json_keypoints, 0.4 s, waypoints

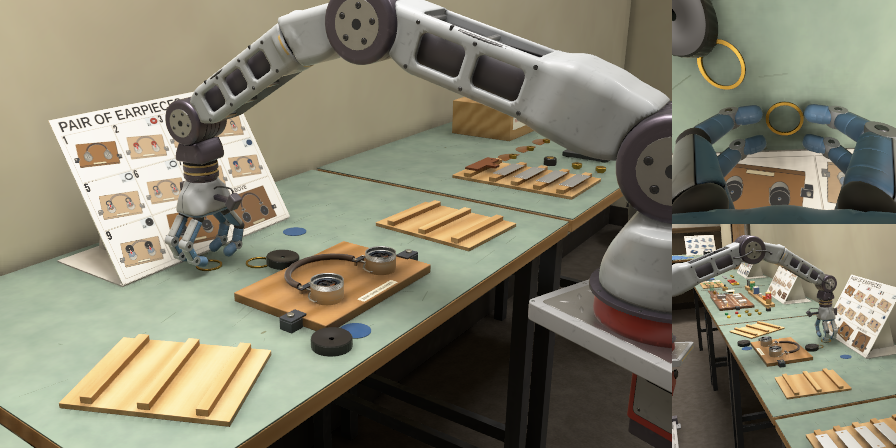R 596 -668 833, -1 0 -100, 95 32 -1, 41, tips 19 -29 131, 18 28 131, -18 28 131, -18 -28 131. Camera 1047 502 1336, -49 -80 -34, -85 53 -2
{"arm": {"points": [596.9, -667.8, 953.3, 567.3, -678.1, 833.6, 625.2, -658.6, 833.1], "thumb": [18.7, -28.8, 131.0], "index": [18.4, 28.3, 130.6], "middle": [-18.4, 28.3, 130.6], "ring": [-18.4, -28.3, 130.6]}}

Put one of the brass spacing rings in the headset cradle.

{"arm": {"points": [598.5, -669.2, 936.3, 568.9, -679.6, 816.6, 626.7, -660.0, 816.1], "thumb": [18.7, -28.7, 131.0], "index": [18.4, 28.9, 130.4], "middle": [-18.4, 28.4, 130.5], "ring": [-18.4, -29.0, 130.5]}}
